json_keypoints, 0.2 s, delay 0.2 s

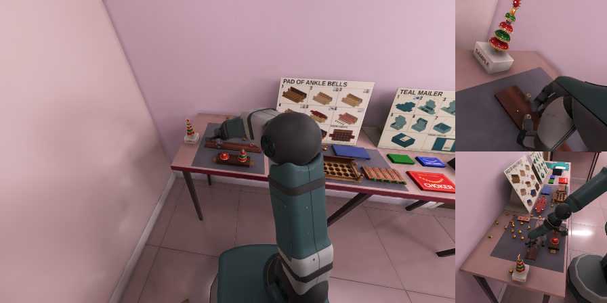R 626 233 13, 4 15 -99, 98 18 7, 8, tips 17 30 107, 18 63 107, 6 44 74. Base. Camera 21 173 579, 70 0 -72, 0 -100 0
{"arm": {"points": [621.7, 214.9, 131.3, 612.5, 230.0, 11.8, 640.2, 235.2, 13.7], "thumb": [17.3, 30.3, 106.5], "index": [17.9, 63.1, 107.4], "middle": [6.5, 43.8, 74.4]}, "base": [0.0, 0.0, 0.000]}

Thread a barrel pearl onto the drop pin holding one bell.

{"arm": {"points": [621.7, 215.8, 122.1, 612.8, 231.0, 2.6, 640.1, 236.2, 4.4], "thumb": [17.7, 30.4, 106.7], "middle": [6.4, 43.1, 74.6]}}
